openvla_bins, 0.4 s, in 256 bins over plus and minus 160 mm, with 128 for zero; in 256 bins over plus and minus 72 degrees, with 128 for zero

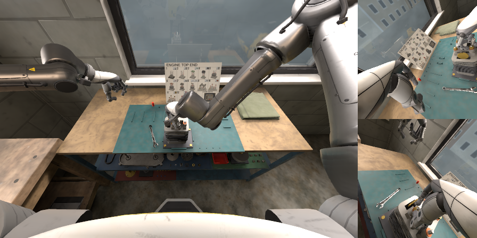R -31 16 584, -2 62 79, -49 -69 53, 5, tips 17 35 122, 19 66 124, 6 47 80, -11 44 71. L -286 -106 572, 0 64 77, -58 62 -52, 13, tips 16 -30 123, 18 -72 124, 7 -47 80, -11 -44 71. Base. Head 0 50. Camera 669, 0 -64 -77

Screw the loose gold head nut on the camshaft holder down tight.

128 128 129 128 130 131 0 128 132 126 128 125 126 128 128 126 128 128 126 129 128 128 128 128 128 32 128 128 128 128 128 128 128 128 128 128 128 128 128 128 128 128 128
